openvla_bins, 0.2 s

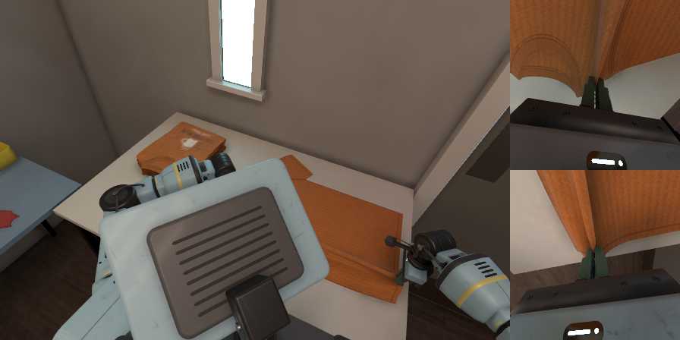R 452 340 859, -6 71 70, 41 -62 67, 4. L -113 141 1018, -5 72 70, -41 62 -67, 4. Base. Camera 887, 5 -71 -70

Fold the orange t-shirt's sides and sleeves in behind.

128 127 128 128 128 128 4 129 127 128 128 128 128 5 128 128 128
